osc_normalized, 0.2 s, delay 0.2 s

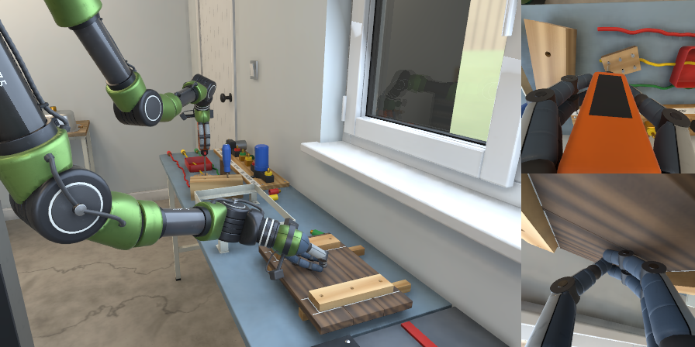R 602 34 58, 73 21 -65, -56 74 -38, 0, tips 0 -4 145, 12 3 145, -12 6 146. L 368 760 171, 0 0 -100, -8 100 0, 35, tips 0 27 144, 12 -26 146, -12 -26 146. Base. Camera 344 -666 511, 16 94 -31, 99 -17 0

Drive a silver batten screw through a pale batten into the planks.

[-0.003, 0.000, 0.001, 0.000, 0.000, 0.000, 1.00, 0.000, -0.007, 0.002, 0.000, 0.000, 0.000, 0.000, 0.000, 0.000, 0.047, -0.024, 0.121, 0.007, -0.007, -0.014, 0.67, 0.000, 0.006, 0.004, 0.000, 0.000, 0.000, 0.000, 0.000, 0.000, 0.000, 0.000, 0.000]
